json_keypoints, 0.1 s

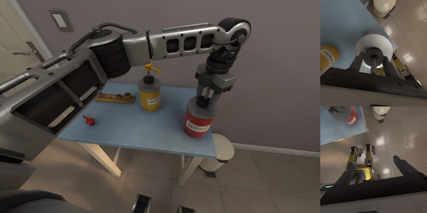R 231 -219 375, 0 0 -100, 6 -100 0, 110. L 452 -83 180, 0 0 -100, -79 -61 0, 53. Base. Camera 120 17 443, 70 15 -70, 21 -98 0
{"right": {"points": [231.0, -219.5, 494.8, 226.7, -154.5, 374.9, 235.0, -284.3, 374.7]}, "left": {"points": [452.2, -83.3, 300.5, 423.4, -105.2, 180.3, 481.4, -60.4, 180.6]}, "base": [0.0, 0.0, 0.000]}

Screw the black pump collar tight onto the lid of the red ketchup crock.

{"right": {"points": [231.0, -219.6, 494.8, 226.7, -154.6, 374.9, 235.0, -284.3, 374.7]}, "left": {"points": [452.2, -83.4, 300.5, 417.8, -109.6, 180.4, 486.9, -56.3, 180.7]}}
